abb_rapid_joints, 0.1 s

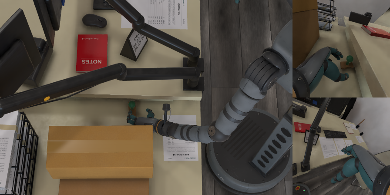R joints 122 21 -85 114 -93 95 -88, 383 7 562, 0 0 -100, 100 0 0, 96, tips 15 -12 123, 21 106 124, 4 106 125, -13 107 122, -28 104 102. L joints -6 37 -21 50 57 18 57, 397 419 65, 67 -35 -66, -49 -87 -3, 60, tips 15 -10 124, 24 -84 126, 6 -84 125, -10 -40 66, -21 -39 60. Torso joints 764. Camera -185 958 2008, 29 -29 -91, -69 -73 1
T_ROB_R: MoveAbsJ [122.0,21.4,-85.2,113.9,-93.1,94.6,-87.7], vmax, fine, tool0;
T_ROB_R: g_MoveTo 96.0;
T_ROB_R: Set_thumb [14.9,-12.0,123.1];
T_ROB_R: Set_index [21.1,105.6,124.2];
T_ROB_R: Set_middle [3.9,106.3,125.3];
T_ROB_R: Set_ring [-12.6,106.7,121.6];
T_ROB_R: Set_little [-28.2,104.3,102.2];
T_ROB_L: MoveAbsJ [-6.2,37.4,-20.9,50.3,56.9,18.3,57.1], vmax, fine, tool0;
T_ROB_L: g_MoveTo 59.6;
T_ROB_L: Set_thumb [15.1,-9.5,124.4];
T_ROB_L: Set_index [23.6,-84.1,125.6];
T_ROB_L: Set_middle [6.1,-84.0,125.4];
T_ROB_L: Set_ring [-9.7,-40.2,66.1];
T_ROB_L: Set_little [-20.9,-39.3,59.7];
Set_torso [764.0];

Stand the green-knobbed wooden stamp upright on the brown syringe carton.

T_ROB_L: MoveAbsJ [-1.7,36.3,-25.5,44.8,55.2,20.7,61.7], vmax, fine, tool0;
T_ROB_L: g_MoveTo 53.3;
T_ROB_L: Set_thumb [15.0,-13.5,124.4];
T_ROB_L: Set_index [23.6,-82.9,125.6];
T_ROB_L: Set_middle [6.1,-82.3,125.4];
T_ROB_L: Set_ring [-9.7,-40.2,65.1];
T_ROB_L: Set_little [-20.7,-39.3,58.8];
